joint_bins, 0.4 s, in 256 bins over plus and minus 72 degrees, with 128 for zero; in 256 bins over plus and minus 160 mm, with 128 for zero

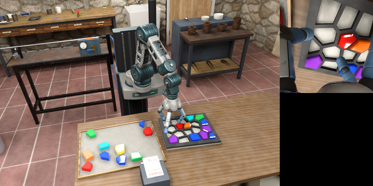R joints -7 -16 7 133 0 39 -35, 482 130 892, 0 0 -100, 53 85 1, 70, tips 0 -45 157, 124 0 138, 0 44 157, -124 0 138. Torso joints 584. Base. Camera 1409 -202 1729, -82 14 -55, 20 98 -5

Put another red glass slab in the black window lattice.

145 135 123 138 127 122 124 111 128 128 128 128 128 128 128 128 128 128 128 128 128 128 128 128
